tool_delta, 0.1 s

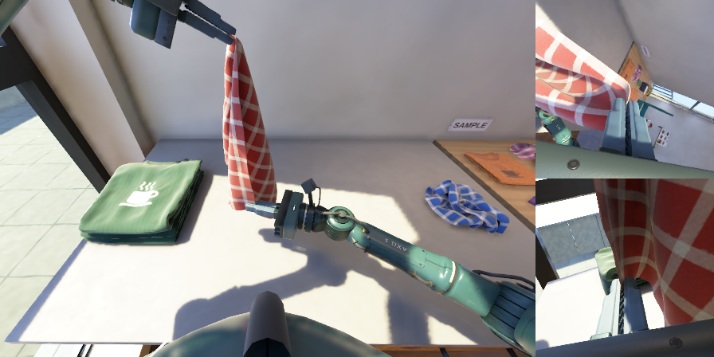R -41 386 336, -96 4 28, 28 -1 96, 2. L -67 42 398, 77 49 41, 43 -87 24, 2. Base. Head 0 41. Camera 1335, 0 66 75, 100 0 0

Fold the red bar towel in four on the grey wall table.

R503502495500498499498 L501498498500501499499 B500500500 E500500
